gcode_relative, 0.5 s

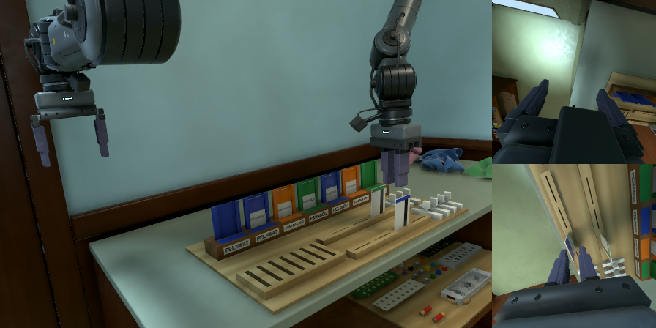R 219 -299 133, 0 0 -100, 99 -16 0, 22. L 526 276 259, 0 0 -100, 0 -100 0, 94. Base. Camera -225 380 349, 82 -54 -20, -56 -82 -9

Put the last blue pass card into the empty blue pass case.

T1 G91 G1 X-9.5 Y-6.6 Z-36.7 A0.0 B0.0 C7.6 S21.6
